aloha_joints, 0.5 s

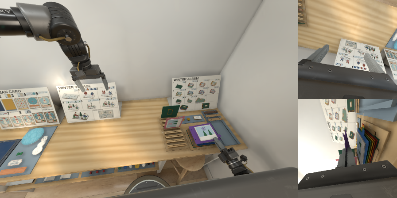R joints -25 61 -55 96 70 18 -41, 329 -464 75, 99 17 -2, 0 -13 -99, 4. L joints 124 22 -120 91 -74 31 154, 563 219 379, 0 0 -100, 0 100 0, 110. Torso joints 802. Base. Camera 130 -10 714, 69 -9 -72, -13 -99 0
[2.166, 0.389, -2.087, 1.581, -1.300, 0.544, 2.694, 1.00, -0.437, 1.059, -0.956, 1.668, 1.214, 0.316, -0.723, 0.03, 0.802, 0.000, 0.000, 0.000]

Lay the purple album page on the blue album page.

[2.166, 0.389, -2.086, 1.582, -1.300, 0.544, 2.695, 1.00, -0.424, 1.018, -0.950, 1.605, 1.214, 0.350, -0.701, 0.00, 0.802, 0.000, 0.000, 0.000]
